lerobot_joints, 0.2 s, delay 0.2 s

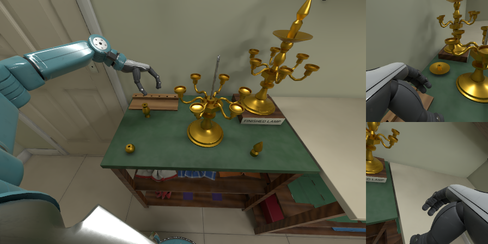R joints 125 76 -83 127 79 -94 75, 454 -332 295, 5 12 -99, 91 -41 0, 52, tips 15 13 124, 24 80 125, 6 80 125. L joints 101 69 -91 75 130 -59 -13, 566 370 175, -15 -51 -85, -95 30 -1, 54, tips 15 -12 125, 24 -81 125, 6 -81 125. Torso joints 238. Base. Camera 170 34 492, 63 30 -72, 43 -90 0
{"right_j1.pos": 125.5, "right_j2.pos": 75.9, "right_j3.pos": -83.5, "right_j4.pos": 127.4, "right_j5.pos": 79.2, "right_j6.pos": -94.4, "right_j7.pos": 75.3, "right_grip.pos": 55, "right_thumb_x.pos": 15.3, "right_thumb_y.pos": 12.9, "right_thumb_z.pos": 124.4, "right_index_x.pos": 24.1, "right_index_y.pos": 80.5, "right_index_z.pos": 125.3, "right_middle_x.pos": 5.9, "right_middle_y.pos": 80.0, "right_middle_z.pos": 125.2, "left_j1.pos": 101.0, "left_j2.pos": 69.3, "left_j3.pos": -91.3, "left_j4.pos": 75.1, "left_j5.pos": 129.7, "left_j6.pos": -58.7, "left_j7.pos": -12.8, "left_grip.pos": 57, "left_thumb_x.pos": 14.9, "left_thumb_y.pos": -11.9, "left_thumb_z.pos": 124.6, "left_index_x.pos": 23.9, "left_index_y.pos": -81.4, "left_index_z.pos": 125.5, "left_middle_x.pos": 6.5, "left_middle_y.pos": -81.1, "left_middle_z.pos": 125.2, "t1.pos": 237.5, "forward.pos": 0.0, "left.pos": 0.0, "turn_left.pos": 0.0}

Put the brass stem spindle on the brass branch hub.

{"right_j1.pos": 125.5, "right_j2.pos": 75.9, "right_j3.pos": -83.5, "right_j4.pos": 127.4, "right_j5.pos": 79.2, "right_j6.pos": -94.4, "right_j7.pos": 75.3, "right_grip.pos": 54, "right_thumb_x.pos": 15.4, "right_thumb_y.pos": 12.8, "right_thumb_z.pos": 124.4, "right_index_x.pos": 24.1, "right_index_y.pos": 80.6, "right_index_z.pos": 125.3, "right_middle_x.pos": 5.9, "right_middle_y.pos": 79.6, "right_middle_z.pos": 125.1, "left_j1.pos": 88.8, "left_j2.pos": 70.9, "left_j3.pos": -89.2, "left_j4.pos": 64.4, "left_j5.pos": 138.1, "left_j6.pos": -54.6, "left_j7.pos": -23.7, "left_grip.pos": 57, "left_thumb_x.pos": 14.9, "left_thumb_y.pos": -11.4, "left_thumb_z.pos": 124.6, "left_index_x.pos": 23.9, "left_index_y.pos": -81.1, "left_index_z.pos": 125.5, "left_middle_x.pos": 6.5, "left_middle_y.pos": -80.9, "left_middle_z.pos": 125.1, "t1.pos": 237.5, "forward.pos": 0.1, "left.pos": 0.0, "turn_left.pos": 0.0}
